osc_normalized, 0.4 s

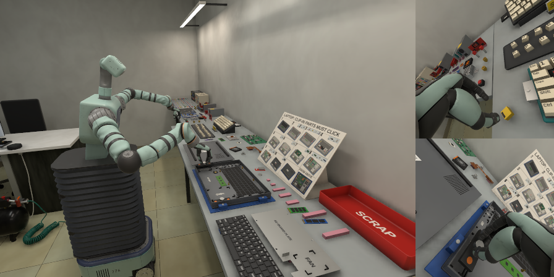R 545 -330 58, 0 0 -100, 100 0 0, 11, tips 13 26 105, 18 50 106, 3 49 105. L 524 589 72, 0 1 -100, -83 -55 0, 17, tips 13 -19 104, 13 -60 105, 5 -37 63. Base. Camera 317 -1350 534, 23 92 -32, 97 -25 -3

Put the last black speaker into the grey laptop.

[-0.009, 0.011, -0.097, 0.001, -0.027, 0.056, 1.00, 0.000, 0.000, 0.000, 0.000, 0.000, 0.000, 0.000, 0.000, 0.000, 0.000, 0.000, 0.000, 0.000, 0.000, 0.000, 0.57, 0.000, 0.000, 0.000, 0.000, 0.000, 0.000, 0.000, 0.000, 0.000, 0.000, 0.000, 0.000]
